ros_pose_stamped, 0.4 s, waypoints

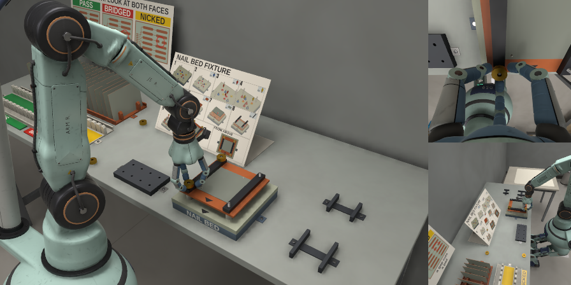R 263 -88 100, 0 -1 -100, -51 -86 1, 33, tips 0 -24 146, 21 12 147, -21 13 147. Base. Camera -411 -712 853, 65 51 -56, 60 -80 -4
pose: {position: {x: 0.2632, y: -0.0885, z: 0.0997}, orientation: {x: 0.964, y: -0.266, z: 0.001, w: 0.003}}
gripper: {position: 0.0327}
thumb: {thumb_x: 0.0000, thumb_y: -0.0240, thumb_z: 0.1460}
index: {index_x: 0.0215, index_y: 0.0121, index_z: 0.1471}
middle: {middle_x: -0.0209, middle_y: 0.0126, middle_z: 0.1465}
base: {forward: 0.0000, left: 0.0000, turn_left: 0.000}

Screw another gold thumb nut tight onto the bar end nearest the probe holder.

pose: {position: {x: 0.2631, y: -0.0885, z: 0.0995}, orientation: {x: 0.977, y: 0.213, z: 0.000, w: 0.004}}
gripper: {position: 0.0334}
thumb: {thumb_x: 0.0000, thumb_y: -0.0245, thumb_z: 0.1460}
index: {index_x: 0.0210, index_y: 0.0121, index_z: 0.1470}
middle: {middle_x: -0.0207, middle_y: 0.0124, middle_z: 0.1463}
base: {forward: 0.0000, left: 0.0001, turn_left: 0.000}
